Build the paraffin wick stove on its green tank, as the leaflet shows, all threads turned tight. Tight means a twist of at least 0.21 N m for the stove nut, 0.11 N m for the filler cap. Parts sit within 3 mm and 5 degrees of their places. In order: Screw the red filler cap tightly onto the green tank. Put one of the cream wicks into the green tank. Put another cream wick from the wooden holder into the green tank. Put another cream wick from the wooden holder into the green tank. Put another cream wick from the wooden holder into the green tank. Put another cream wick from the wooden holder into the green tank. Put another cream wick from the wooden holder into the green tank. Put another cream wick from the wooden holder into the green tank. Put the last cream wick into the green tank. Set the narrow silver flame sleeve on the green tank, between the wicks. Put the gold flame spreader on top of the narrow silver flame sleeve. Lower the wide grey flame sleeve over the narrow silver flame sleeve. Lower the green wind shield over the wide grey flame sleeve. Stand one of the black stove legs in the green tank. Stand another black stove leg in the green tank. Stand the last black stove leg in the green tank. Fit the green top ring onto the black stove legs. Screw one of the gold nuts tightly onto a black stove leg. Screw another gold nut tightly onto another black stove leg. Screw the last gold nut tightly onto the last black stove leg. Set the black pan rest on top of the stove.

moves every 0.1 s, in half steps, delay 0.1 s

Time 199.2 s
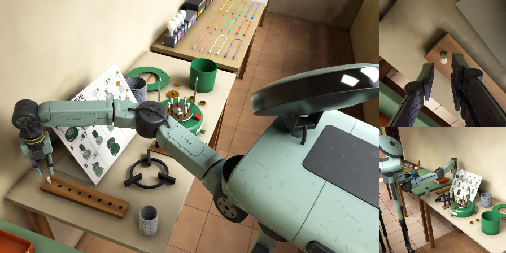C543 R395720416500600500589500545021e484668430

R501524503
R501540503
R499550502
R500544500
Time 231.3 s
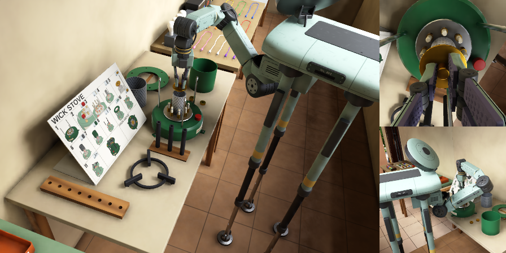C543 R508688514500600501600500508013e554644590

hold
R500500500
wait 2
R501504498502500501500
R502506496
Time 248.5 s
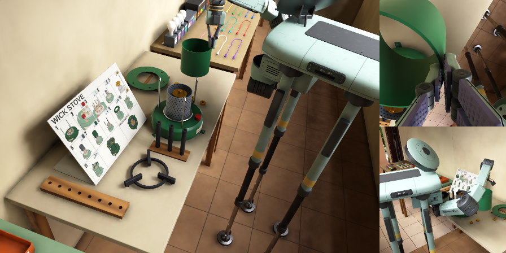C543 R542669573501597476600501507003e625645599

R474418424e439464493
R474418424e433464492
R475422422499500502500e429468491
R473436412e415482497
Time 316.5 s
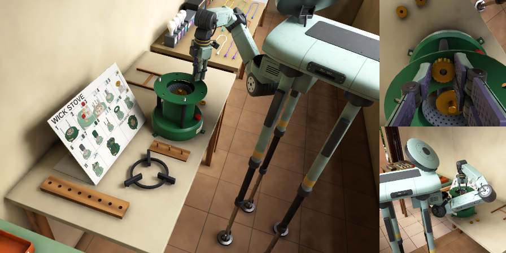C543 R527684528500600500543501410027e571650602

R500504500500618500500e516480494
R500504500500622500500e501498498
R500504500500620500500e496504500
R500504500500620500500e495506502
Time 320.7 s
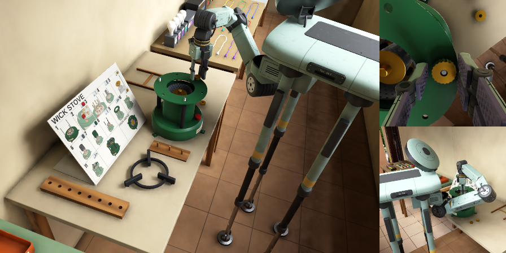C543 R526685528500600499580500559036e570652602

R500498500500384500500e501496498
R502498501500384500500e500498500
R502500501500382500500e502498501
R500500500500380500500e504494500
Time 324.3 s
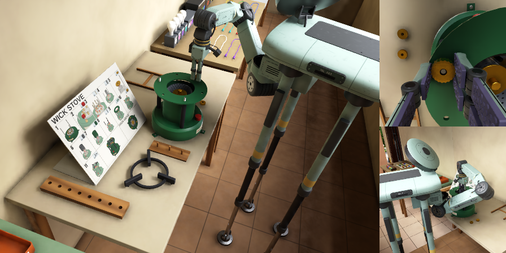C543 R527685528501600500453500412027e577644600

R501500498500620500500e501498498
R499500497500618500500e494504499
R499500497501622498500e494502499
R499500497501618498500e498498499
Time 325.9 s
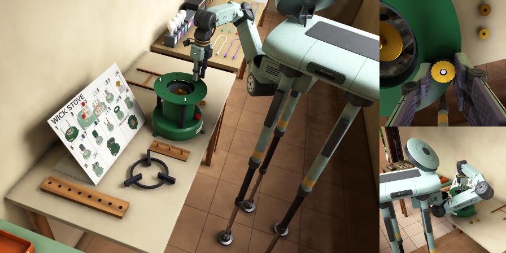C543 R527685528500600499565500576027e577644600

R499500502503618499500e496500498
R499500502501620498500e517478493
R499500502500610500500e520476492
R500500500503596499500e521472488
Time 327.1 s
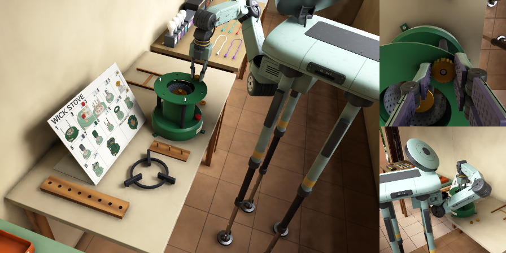C543 R526685528500600500594500467030e582638598

hold
R500500500500496500500
R500500500500462500500
R500500500500418500500e452554521
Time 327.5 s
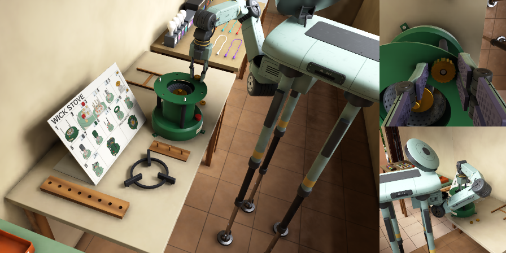C543 R527685528500600500595500470036e582638598

R500500500500390500500
R500502500500382500500
R500502500500382500500e456550508
R500500500500380500500e477526502
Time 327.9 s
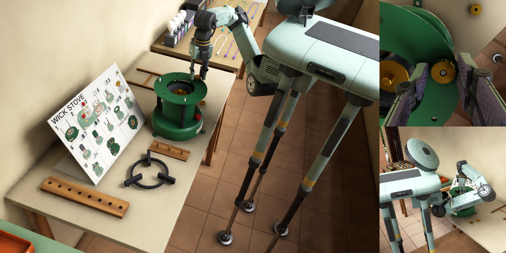C543 R527685528500600500590500544036e572650602

R500500500500380500500e496504500
R500500500500380500500e503496499
R500500500500382500500e496500498
R500500500500382500500e497502501
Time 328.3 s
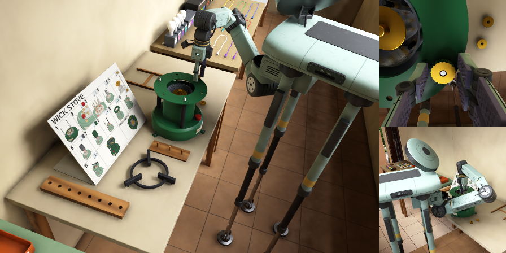C543 R527685528500600500526500597036e569653602

R500500500498382499500e502498501
R500500500498380499500e507492499
R500500500499380502500e500502500
R500500500499380502500e497506501
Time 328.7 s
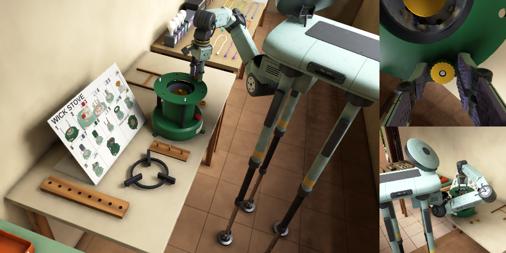C543 R527685528501600500446501584036e569653602

R500500500500382500500e501502503
R500500500500382500500e503496499
R500500500500382500500e500500500
R500500500500380500500e500500500
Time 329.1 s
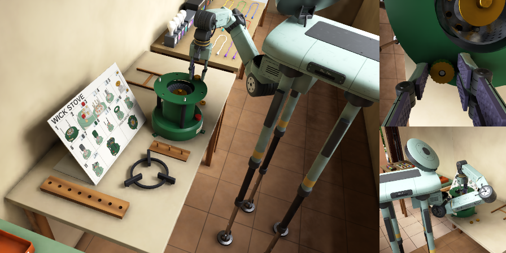C543 R527685528500600500401500516036e569653602

R500500500500382500500e502498501
R500500500498380499500e497502501
R500500500498378499500e497504501
R500500500500382500500e502500501
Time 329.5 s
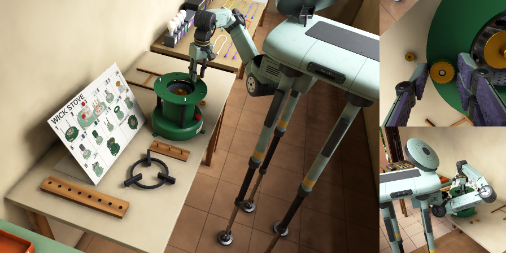C543 R527685528501600500422500438036e568654602

R500500500499380502500e507494499
R500500500499380502500e500500500
R500500500500382500500e497502501
R500500500500384500500e496504500
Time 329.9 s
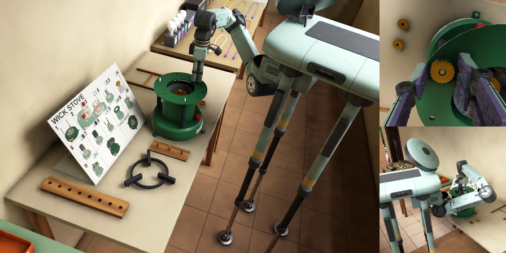C543 R527685528500600500494500400036e569654602

R500500500500390500500e484518501
R500500500500408500464e488514501
R498500499500440500500e498500499
R500500500500474500500
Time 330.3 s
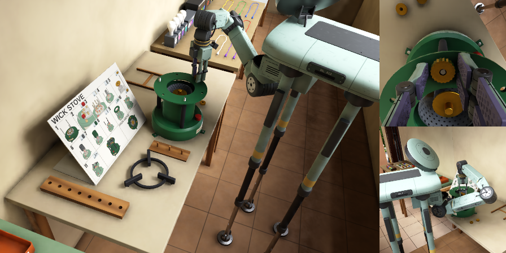C543 R526685528501600500561500421034e566656602

hold
hold
hold
R500500500500504500500
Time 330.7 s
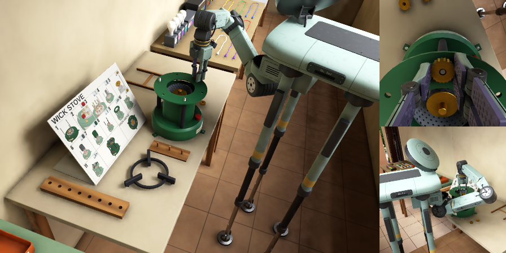C543 R527685528501600500565499424027e567655602

R500500500500538500500
R500500500500584500500e550444493
R500500500500612500500
R502500501500618500500e544450488
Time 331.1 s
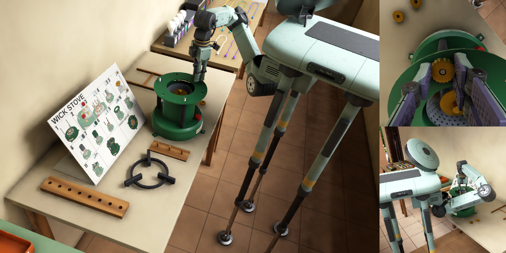C543 R526685528500600499532499405027e571651602

R502500501501618498500e516480494
R500500500501618498500e504492497
R501500498501620498500e500498500
R501500498500620500500e496504500
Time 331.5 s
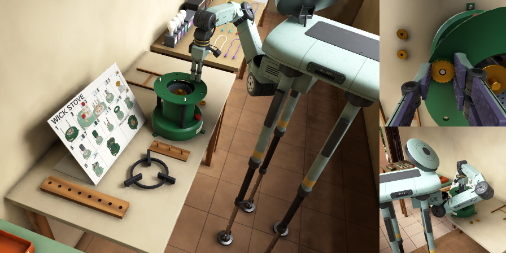C543 R526685528500600500452500412027e577644600

R501500498501618498500e493506501
R501500498501620498500e493506501
R501500498501618498500e501496498
R501500498501618498500e501494498
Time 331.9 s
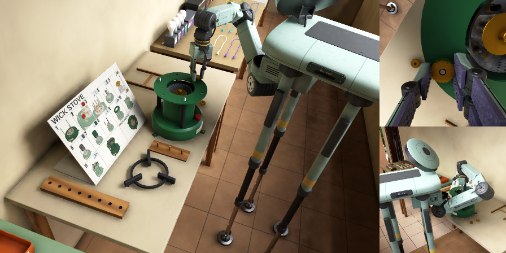C543 R527685528500600500402500478027e577645601

R499500497501618498500e496498498
R499500497501618498500e493504501
R499500497500620500500e499498497
R499500497500620500500e503496499
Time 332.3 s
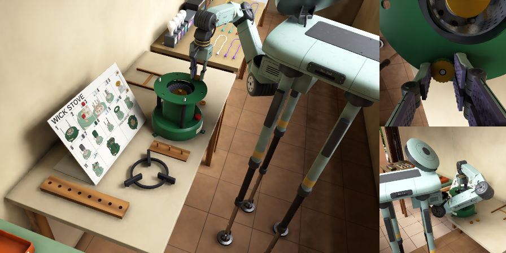C543 R527685528500600500418500557027e577644600

R499500497500620500500e500498500
R497500496500620500500e495504502
R496500498500620500500e493506501
R496500498500620500500e496504500
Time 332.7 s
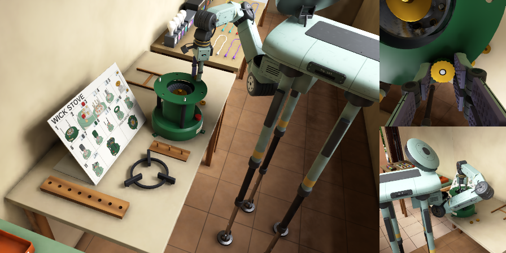C543 R527685528501600500488500599027e577644600

R496500498500618500500e501498498
R496500498500618500500e498498499
R496500498500620500500e496502500
R497500501501620498500e493506501
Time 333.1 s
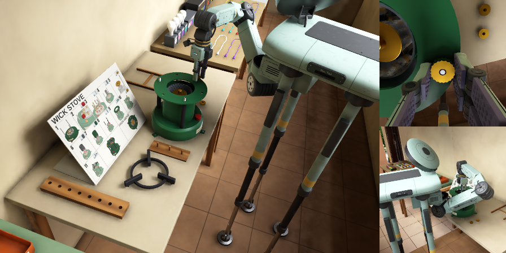C543 R527685528500600499566500575027e577644600

R497500501501620498500e499498497
R497500501501620498500e510484494
R497500501503610499500
R497500501501596498500e537450478
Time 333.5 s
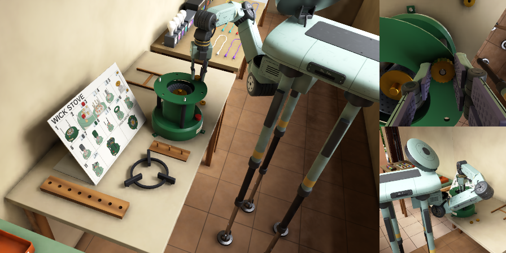C543 R527685528500600499600500503027e578643600

R499500502501562498500
R499500502500526500500
hold
hold
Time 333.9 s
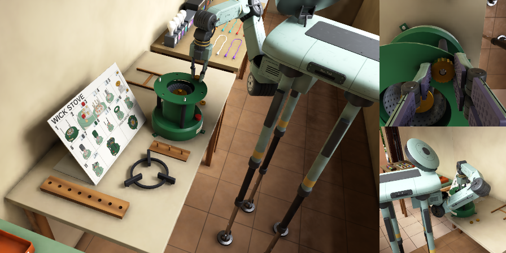C543 R527685528500600499594500467027e584636597

R499500502500500500510
hold
hold
hold
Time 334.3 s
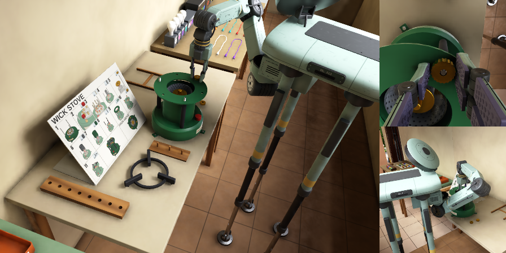C543 R527685528500600499594500466036e584636597

R501500498500482500500
R501500498500438500500
R500500500500400500500e441566525
R497500501500382500500
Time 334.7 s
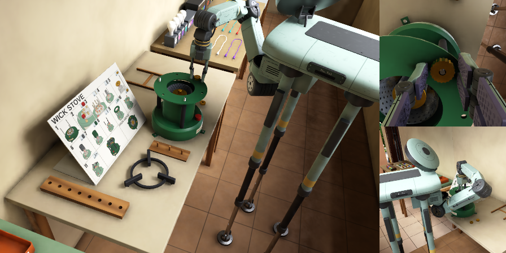C543 R527685528500600499600500493037e582639598

R498500499500382500500
R501500498500382500500e455550507
R500500500500382500500e482522505
R500500500500380500500e493506501
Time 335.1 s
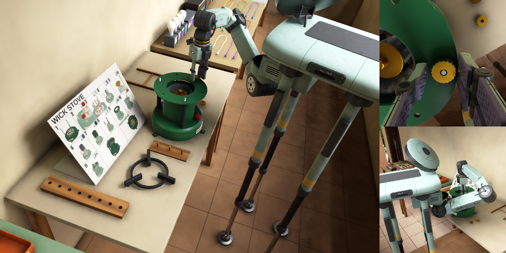C543 R527685528501600499572500570037e569653602

R500500500500382500500e498498499
R500502500499382502500e504496500
R500500500499380502500e499504502
R500500500499384502500e497506501
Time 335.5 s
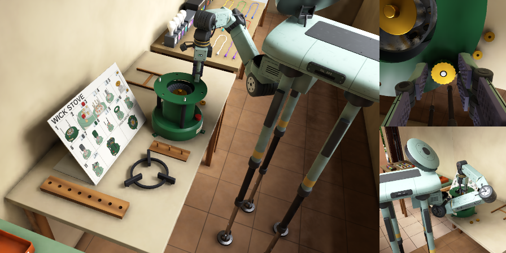C543 R526685528500600500496500600037e569653602

R500500500500382500500e500500500
R500500500500380500500e507492499
R500500500500382500500e501496498
R500500500500380500500e497502501
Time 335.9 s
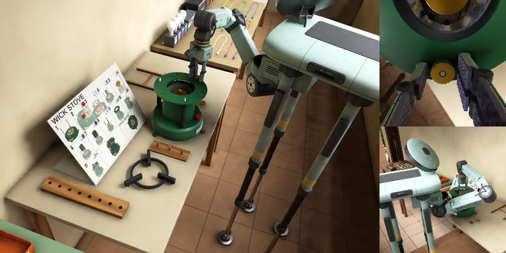C543 R527685528500600500423500564037e569653602

R500500500500382500500e500500500
R500500500500380500500e504498502
R500500500500380500500e501502503
R500500500498380499500e501502503
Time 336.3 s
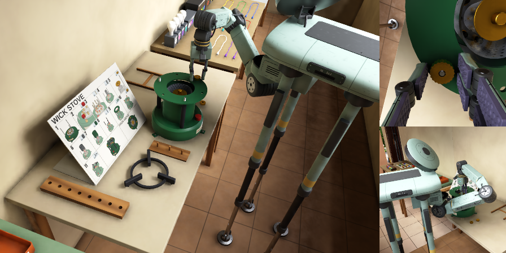C543 R527685528500600500401500486037e569653602

R500500500498380499500e504496500
R500500500500382500500e497504501
R500500500499380502500e497504501
R500500500499380502500e500502500
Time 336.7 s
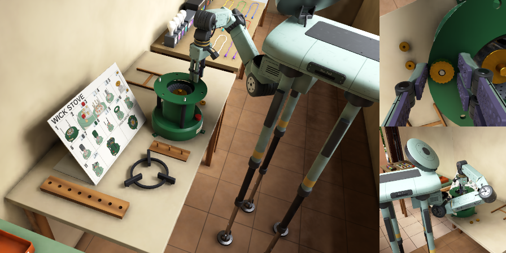C543 R527685528501600500445500417037e569654602

R500500500500382500500e500498500
R500500500500380500500e498500499
R500500500500386500500e502498501
R500500500500400500500e493508501
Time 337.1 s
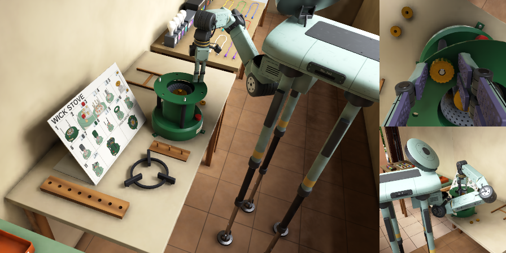C543 R526685528501600500524500403037e568654602

R500500500500424500463
R500500500500460500500
R500500500500486500500
hold
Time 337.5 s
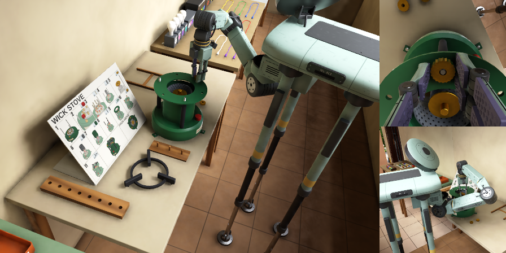C543 R526685528501600500563499423029e565657602

hold
hold
R500500500500518500500
R500500500500562500500e538458498
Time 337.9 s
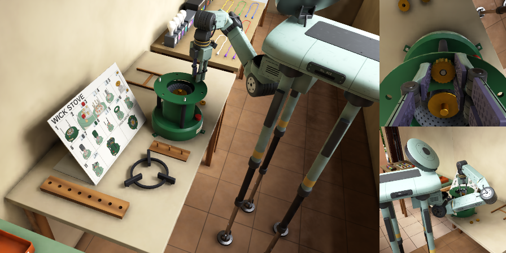C543 R527685528501600500561500421027e566657602

R500500500500600500500
R501500498500618500500
R501500498500618500500e541452488
R501500498500618500500e520476492
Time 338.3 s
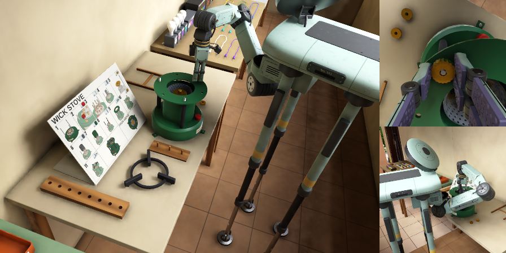C543 R527685528500600500500500400027e575647601

R501500498500618500500e504496497
R499500497500620500500e496504500
R499500497500620500500e493506501
R499500497500620500500e498498499
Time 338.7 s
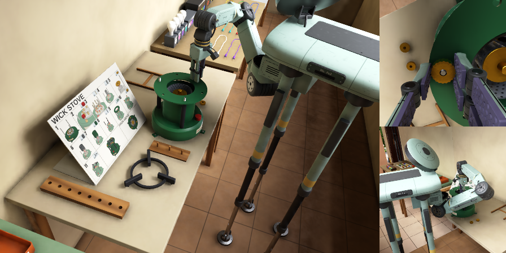C543 R527686528500600500426500433027e577644600

R499500497500620500500e501498498
R499500497500620500500e496502498
R499500497500618500500e493506501
R498500499500620500500e500498500
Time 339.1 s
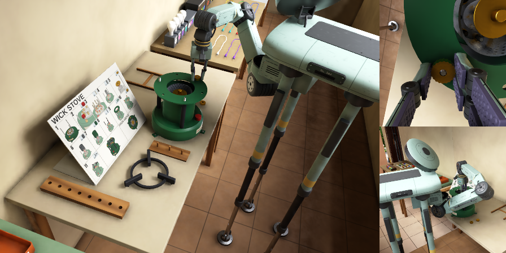C543 R527686528500600500401500510027e577644600

R498500499500620500500e503494499
R498500499500618500500e498500499
R498500499500620500500e493506501
R498500499500622500500e493508501
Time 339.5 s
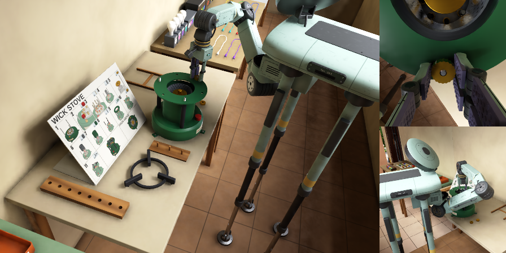C543 R527686528500600500441500581027e577643600

R498500499500620500500e498500499
R498500499500618500500e503496499
R498500499500620500500e500500500
R498500499500620500500e496504500
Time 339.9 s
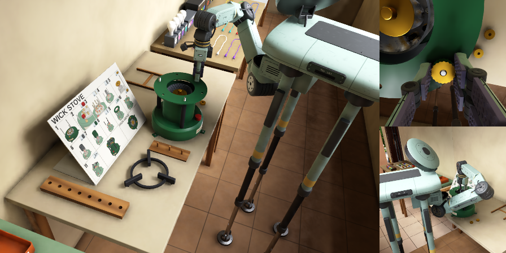C543 R527686528500600500522500598027e577644600

R498500499500618500500e495506502
R498500499500620500500e501498498
R500500500501620498500e501498498
R500500500501618498500e512484494
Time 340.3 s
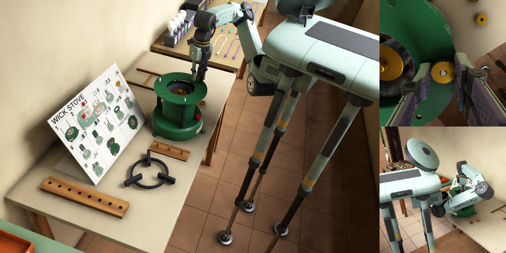C543 R527686528500600500587500549027e577644600

R500500500501614498500e518474491
R500500500501602498500e519474489
R500500500501580498500
R500500500500544500500
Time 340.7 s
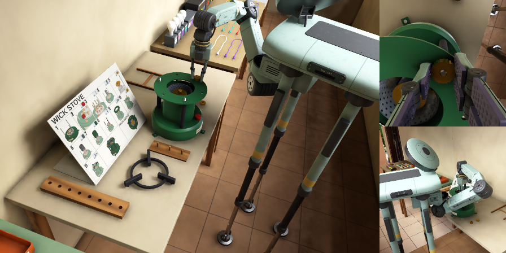C543 R527686528500600499597500476027e580640599

hold
hold
R501500498500500500510
R501500498500500500509
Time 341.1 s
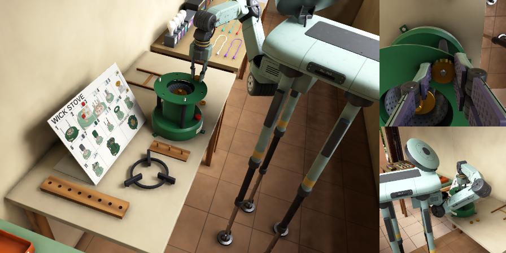C543 R527686528500600500593500464027e583638598

hold
hold
R499500502500496500500
R500500500500464500500e474528512
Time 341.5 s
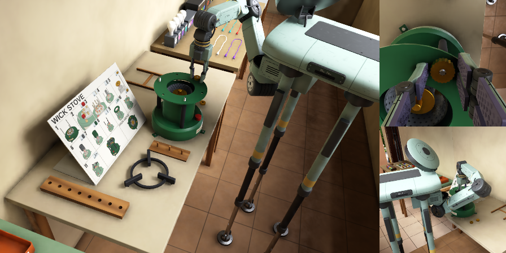C543 R527686528500600500593500464036e583637598

R500500500500422500500
R500500500500394500500
R500500500500386500500e436574518
R500500500500388500500e453554511
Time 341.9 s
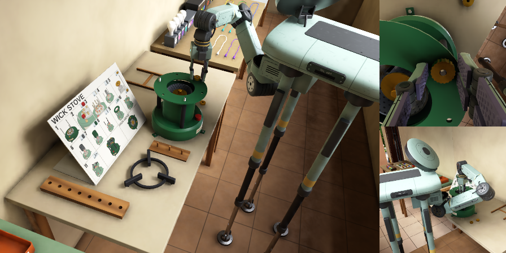C543 R527686528500600499598500519036e575646601

R500502500500386500500e471532504
R500500500500386500500e494506499
R501500498500388500500e496504500
R500500500500388500500e500500500
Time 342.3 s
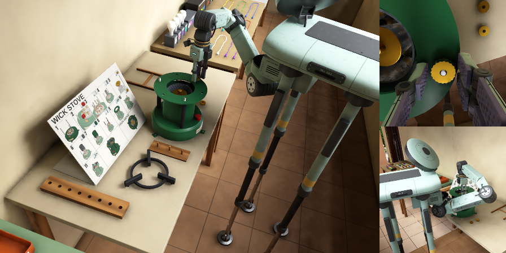C543 R527686528501600500554500584036e569654602

R500500500499388502500e502500501
R500500500499386502500e504500502
R500500500500388500500e504494500
R500500500500386500500e500500500
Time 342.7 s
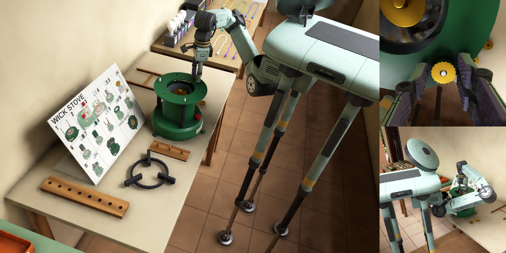C543 R527686528500600500478500598036e569654602

R500500500500388500500e502500501
R500500500500386500500e496506503
R500500500500386500500e500498500
R500500500500388500500e502498501
